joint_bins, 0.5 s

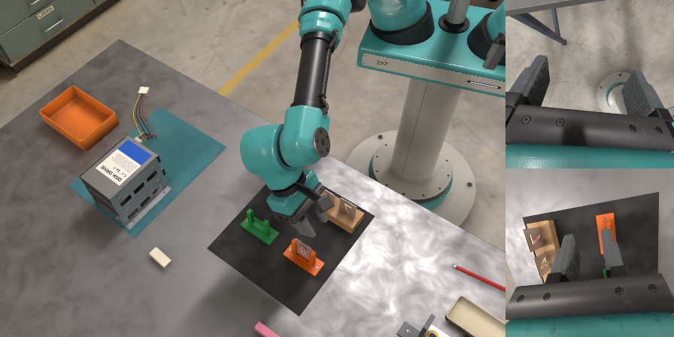R joints -6 59 47 9 65 -72, 835 -150 974, 14 48 -87, 96 -28 0, 30. L joints -10 3 129 145 -20 0, 449 136 1099, 54 -19 -82, -52 -84 -15, 94. Camera 1299 0 1838, -51 -29 -81, -39 92 -8

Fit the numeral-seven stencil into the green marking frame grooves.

116 89 220 132 73 130 81 128 128 128 128 128 128 255
